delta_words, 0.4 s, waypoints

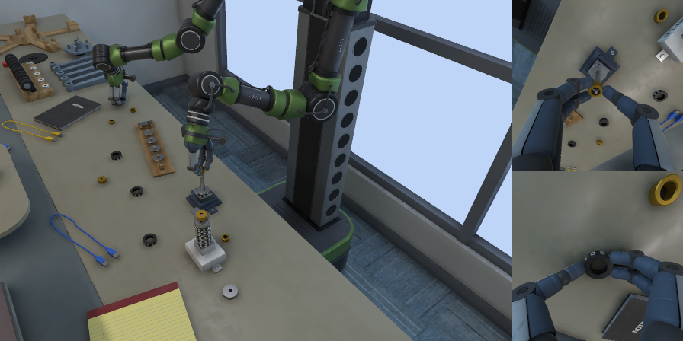R -548 847 1491, 0 100 0, -11 0 -99, 30, tips 0 -24 129, 12 23 131, -12 23 131. L -146 715 892, 1 100 5, -35 5 -94, 13, tips 0 15 145, 12 -14 146, -12 -16 147. Base. Camera 848, 1 63 78, 100 -1 0

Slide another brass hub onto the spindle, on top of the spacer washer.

R right 0 close 14t500505498i500496498m500497498 L down 46 tipaway 0 close 13t500492497i500506498m500507498 B500500500
